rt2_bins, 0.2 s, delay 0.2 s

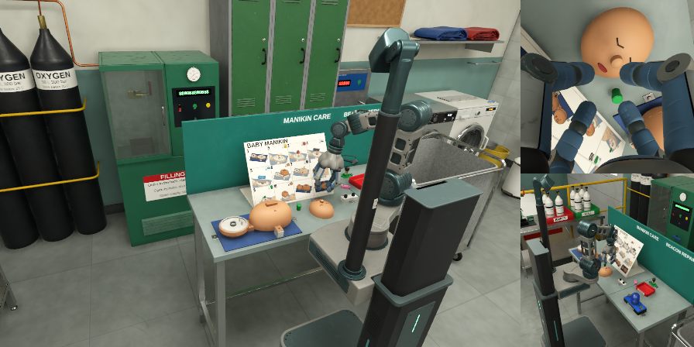R 363 -12 122, 0 16 -99, -26 95 16, 43, tips 0 -31 158, 31 0 157, 0 31 158, -31 0 157. Base. Camera -634 792 836, 79 -39 -47, -42 -91 5

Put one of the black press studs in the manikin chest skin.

0 132 86 116 136 132 110 187 128 128 128 128 128 128 128 128 128 128 128 128 128 128 128
